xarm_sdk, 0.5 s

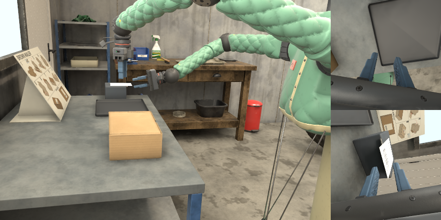R 872 -367 942, 95 25 -19, 18 4 98, 30. L 885 -49 1036, 0 0 -100, -14 -99 0, 34. Base. Camera 661 1194 1248, 2 -96 -28, -100 -4 4
right.set_servo_cartesian([872.4, -366.7, 941.7, 100.8, -0.2, 104.5])
right.set_gripper_position(233)
left.set_servo_cartesian([885.1, -49.5, 1035.9, 180.0, 0.2, -8.3])
left.set_gripper_position(264)
base.move(0.0, 0.0, 0.0)

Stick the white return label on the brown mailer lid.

right.set_servo_cartesian([892.2, -361.6, 939.7, 100.0, 0.0, 104.6])
left.set_servo_cartesian([883.8, -49.5, 1037.2, 180.0, 0.1, -8.3])
